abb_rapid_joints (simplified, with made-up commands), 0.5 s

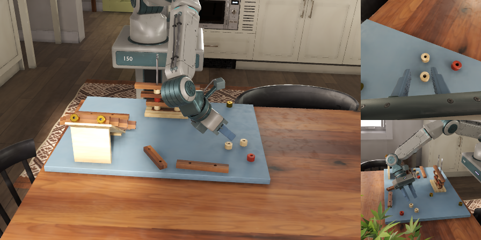R joints -24 69 -22 65 65 81 41, 626 280 833, -35 62 -70, 87 50 0, 38. Torso joints 535. Camera 1604 165 1402, -88 -2 -48, -3 100 3
MoveAbsJ [-24.1,68.8,-22.4,65.3,64.8,80.9,41.2], v10, fine, tool0;
g_MoveTo 38.4;
Set_torso [535.3];

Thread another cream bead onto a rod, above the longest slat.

MoveAbsJ [-24.5,69.3,-22.0,64.1,65.0,80.2,41.8], v30, fine, tool0;
